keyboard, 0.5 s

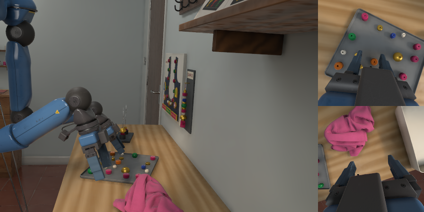R -152 351 888, 34 94 -1, -3 0 -100, 94. L -155 444 1389, 57 82 6, 11 0 -99, 50. Camera 515, 1 16 99, 100 -5 0

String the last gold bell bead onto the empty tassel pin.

L> d23 f5 s93 e2
